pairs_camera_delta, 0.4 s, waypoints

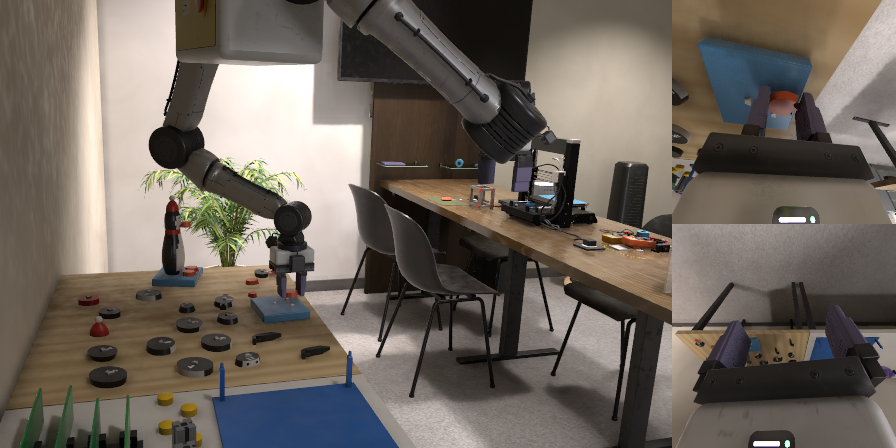R 351 -89 1323, -4 98 22, 45 21 -87, 94. L -106 156 1483, -4 98 21, 92 -4 38, 34. Base. Camera 1323, 4 -98 -22

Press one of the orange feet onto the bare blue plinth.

R: position x=+0 y=+0 z=+0 | L: position x=-1 y=+16 z=+3 rotation rx=+0.1 ry=+0.0 rz=+0.0 grip=-33 | base forward=+0 left=+0 turn_left=+0.0
